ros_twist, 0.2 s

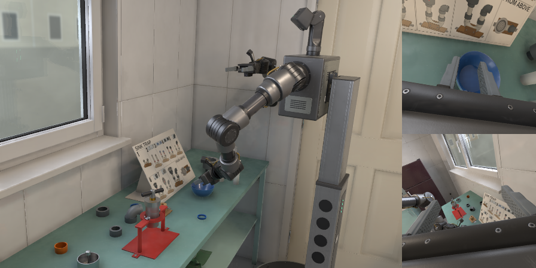R 446 -17 610, 35 94 -7, 93 -35 -9, 110. L 448 307 93, 78 -27 -56, -16 -96 24, 34. Camera -393 1822 779, 47 -84 -25, -87 -50 5

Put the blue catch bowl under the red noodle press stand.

right_twist: {linear: {x: 0.000, y: 0.000, z: 0.000}, angular: {x: 0.00, y: 0.00, z: 0.00}}
right_gripper: {position: 0.110}
left_twist: {linear: {x: 0.046, y: 0.008, z: -0.106}, angular: {x: 0.00, y: 0.00, z: 0.00}}
left_gripper: {position: 0.028}
